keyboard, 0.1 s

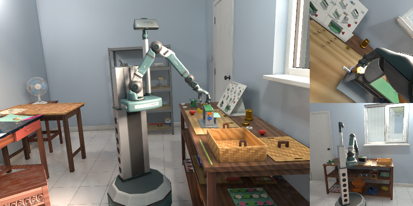R 378 382 1795, 1 100 8, 100 0 -9, 18, tips 12 30 124, 25 59 124, 8 66 124. Base. Camera 543, -1 20 98, 100 5 0

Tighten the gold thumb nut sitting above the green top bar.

> i2 e3 l1 x15 index 0 2 1
